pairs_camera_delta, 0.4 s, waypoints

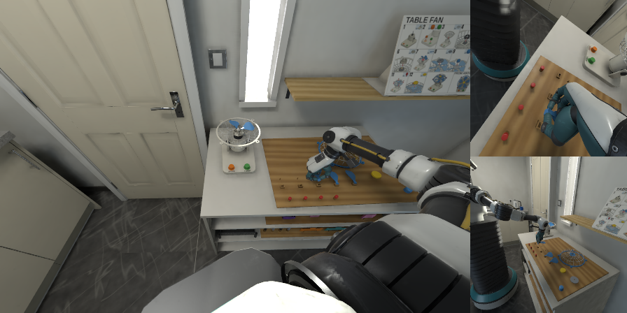R 368 102 744, 34 71 62, -94 21 27, 1, tips 18 35 106, 19 57 108, 7 45 62, -10 42 56, -22 41 51. Base. Head -26 47. Camera 705, 0 -67 -74

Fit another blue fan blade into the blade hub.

position x=-78 y=-76 z=-2 rotation rx=+2.9 ry=+16.8 rz=+25.1 grip=-1 thumb thumb_x=+1 thumb_y=+8 thumb_z=-4 index index_x=+1 index_y=-7 index_z=-3 middle middle_x=+0 middle_y=+0 middle_z=+0 ring ring_x=+0 ring_y=+0 ring_z=+0 little little_x=+1 little_y=+0 little_z=+0 | base forward=+0 left=+0 turn_left=+0.0
